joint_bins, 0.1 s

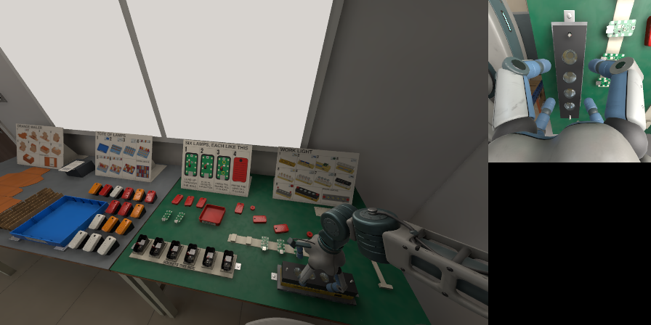R joints 78 -113 -10 133 0 57 82, 301 -17 112, 0 0 -100, 69 -73 0, 94, tips 0 -57 157, 57 0 157, 0 57 157, -57 0 157. Torso joints 521. Base. Camera 27 176 711, 81 13 -57, 15 -99 0

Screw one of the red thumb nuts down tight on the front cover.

126 130 128 125 128 132 122 116 128 133 128 123 128 128 128 123 128 133 128 128 128 128 128 128
